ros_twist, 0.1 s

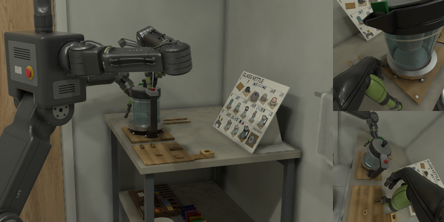R 378 -166 270, -1 1 -100, 84 54 0, 27, tips 15 26 124, 23 68 125, 6 68 125, -10 40 66, -22 39 59. L 581 156 48, -30 -22 -93, -60 80 1, 71, tips 15 12 123, 15 -104 124, 6 -44 74, -10 -40 66, -21 -39 60. Base. Camera -841 -1546 623, 67 71 -24, 73 -69 0

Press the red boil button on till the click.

right_twist: {linear: {x: 0.000, y: 0.000, z: 0.000}, angular: {x: 0.00, y: 0.00, z: 0.00}}
right_gripper: {position: 0.027}
right_thumb: {thumb_x: 0.000, thumb_y: 0.000, thumb_z: 0.000}
right_index: {index_x: 0.000, index_y: 0.000, index_z: 0.000}
right_middle: {middle_x: 0.000, middle_y: 0.000, middle_z: 0.000}
right_ring: {ring_x: 0.000, ring_y: 0.000, ring_z: 0.000}
right_little: {little_x: 0.000, little_y: 0.000, little_z: 0.000}
left_twist: {linear: {x: -0.017, y: -0.012, z: 0.000}, angular: {x: 0.00, y: 0.00, z: 0.00}}
left_gripper: {position: 0.071}
left_thumb: {thumb_x: 0.000, thumb_y: 0.000, thumb_z: 0.000}
left_index: {index_x: 0.000, index_y: 0.000, index_z: 0.000}
left_middle: {middle_x: 0.000, middle_y: 0.000, middle_z: 0.000}
left_ring: {ring_x: 0.000, ring_y: 0.000, ring_z: 0.000}
left_little: {little_x: 0.000, little_y: 0.000, little_z: 0.000}
cmd_vel: {linear: {x: 0.000, y: 0.000}, angular: {z: 0.00}}
